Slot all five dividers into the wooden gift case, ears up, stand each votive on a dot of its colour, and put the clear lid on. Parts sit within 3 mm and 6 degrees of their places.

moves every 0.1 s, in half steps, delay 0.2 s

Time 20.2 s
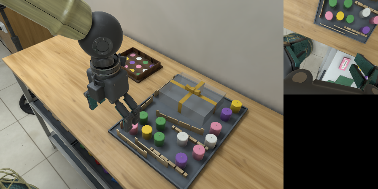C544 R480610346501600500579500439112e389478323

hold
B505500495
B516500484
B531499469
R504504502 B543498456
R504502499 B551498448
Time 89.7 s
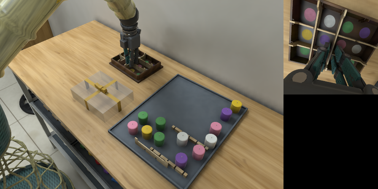C544 R484657474500600500569500428016e464526381

R497478500
R499452498500500500520
R502428486500496500500
R506416468500488500500e496460441
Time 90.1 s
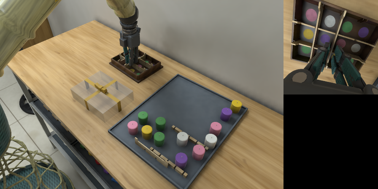C544 R484654474500600500569500428016e463525381

R511426445500478500500e508466420
R515444425500470500500e516474407
R518464413498466501500
R518476405498462501500
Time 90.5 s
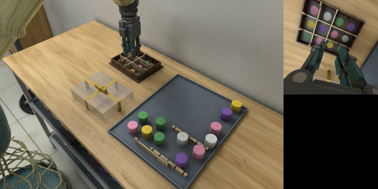C544 R486638465501600501578500437036e462517368

R516488404498462501500
R516494404498464501500e524506398
R518498405498462501500
R519500404500462500500
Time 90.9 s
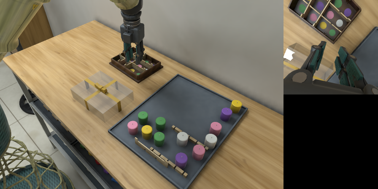C544 R490633444501600501592500461036e466514346

R518500405500464500500
R518500405498462501500e513522399
R518500405498462501500e512528397
R518502403498464501500e506528396
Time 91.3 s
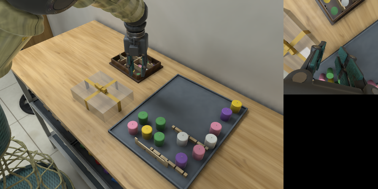C544 R494633423500600501599500488036e470516323

R518500403497464500500e501530396
R518500405497462500500e496534396
R518500405498462501500e493538396
R519500404500462500500e489542397
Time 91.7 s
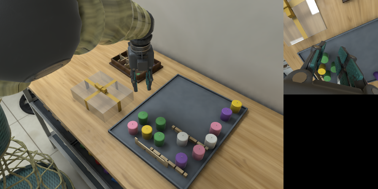C544 R498633402500600501599500517036e472523299

R519500404499462498500e486546396
R518500405497464500500e483552399
R518502405497464500500e480558401
R518506403497462500500e475564402
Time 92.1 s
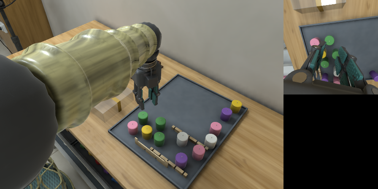C544 R502633381500600501590499544036e470533275

R518512403498464501500e473572406
R518520405498466501500e474586407
R516534417497474500500e483610416
R513546433497484500500e494630430
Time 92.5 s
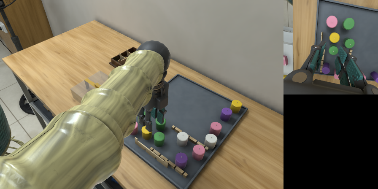C544 R506635360500600501574499567036e464548253

R510548456e499612454
R505544476e503570480
R500526493e504532495
Re502510499
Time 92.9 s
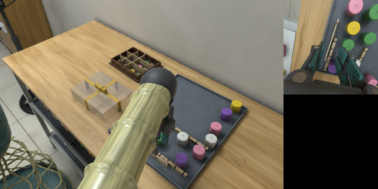C544 R509645347500600501566499575036e462574237

R497498502
hold
hold
hold
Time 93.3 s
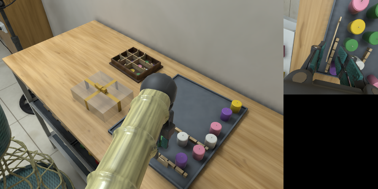C544 R509647346500600500567500575036e462578236

R503502498
R502502499
hold
hold
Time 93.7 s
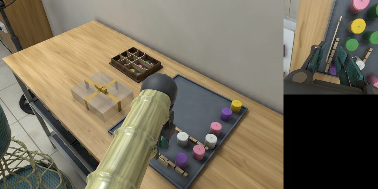C544 R509647346500600500567500574036e462578236

hold
hold
R502514499500500500488e502520496
R502530496e502534493
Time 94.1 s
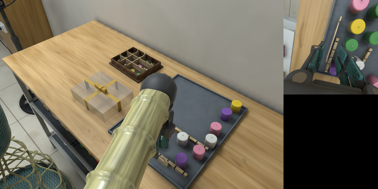C544 R509647346500600500567500574036e462578236

R500540497e503524498
R500538500e504510502
R498530501
R498520501
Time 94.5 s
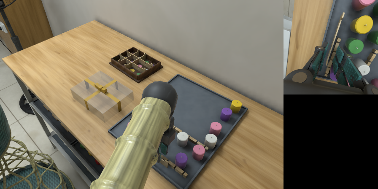C544 R510654345500600500567500574024e463583235

R498512501
hold
hold
R498498501500500500476
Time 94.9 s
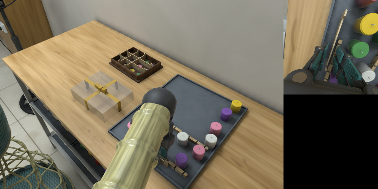C544 R510658345500600500567500574024e463583236

hold
hold
hold
hold
